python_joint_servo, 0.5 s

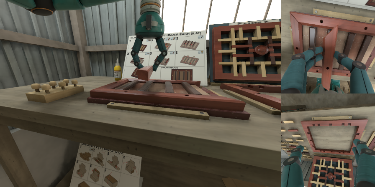R joints 125 117 -59 134 107 -102 -42, 370 -371 202, 29 -17 -94, 2 98 -17, 126, tips 0 -75 146, 12 74 147, -12 74 147. L joints 117 52 -65 96 -83 101 -13, 515 81 90, 0 2 -100, 9 -100 -2, 26, tips 0 22 145, 12 -21 146, -12 -21 147. Torso joints 350. Base. Head 14 17. Camera 181 23 96, 93 23 -30, 25 -97 0
right.servo_j([2.181, 2.034, -1.032, 2.339, 1.872, -1.777, -0.736])
right.gripper.move(0.126)
right.move_thumb(0.000, -0.075, 0.146)
right.move_index(0.012, 0.074, 0.147)
right.move_middle(-0.012, 0.074, 0.147)
left.servo_j([2.046, 0.901, -1.132, 1.683, -1.456, 1.764, -0.220])
left.gripper.move(0.026)
left.move_thumb(0.000, 0.022, 0.145)
left.move_index(0.012, -0.021, 0.146)
left.move_middle(-0.012, -0.021, 0.147)
torso.move(0.350)
base.move(0.000, 0.000, 0.000)
head.move(0.248, 0.300)

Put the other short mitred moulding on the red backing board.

right.servo_j([2.181, 2.036, -1.032, 2.340, 1.873, -1.776, -0.737])
left.servo_j([2.151, 0.480, -1.187, 1.273, -1.525, 1.730, -0.265])
left.gripper.move(0.011)
left.move_thumb(0.000, 0.001, 0.136)
left.move_index(0.012, -0.003, 0.141)
left.move_middle(-0.012, -0.006, 0.141)
